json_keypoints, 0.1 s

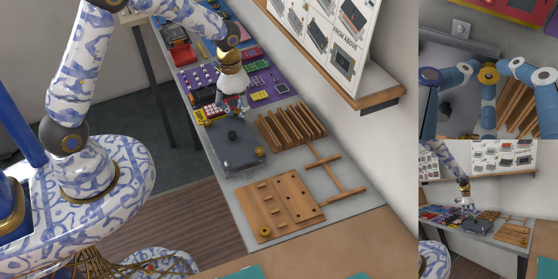R 512 61 907, -1 0 -100, 94 -34 -1, 19, tips 0 -18 146, 16 9 146, -14 9 146. Base. Camera 189 -840 1695, 18 72 -68, 91 -38 -17
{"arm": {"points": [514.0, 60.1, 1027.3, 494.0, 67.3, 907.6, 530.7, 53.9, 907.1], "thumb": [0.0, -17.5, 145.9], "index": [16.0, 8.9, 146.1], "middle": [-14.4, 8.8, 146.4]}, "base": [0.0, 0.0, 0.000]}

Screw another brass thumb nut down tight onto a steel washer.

{"arm": {"points": [514.9, 58.9, 1027.1, 506.0, 69.4, 907.3, 521.5, 50.9, 906.9], "thumb": [0.0, -7.4, 141.3], "index": [-0.7, 0.9, 137.4], "middle": [0.1, 1.2, 138.2]}, "base": [0.1, 0.0, 0.000]}
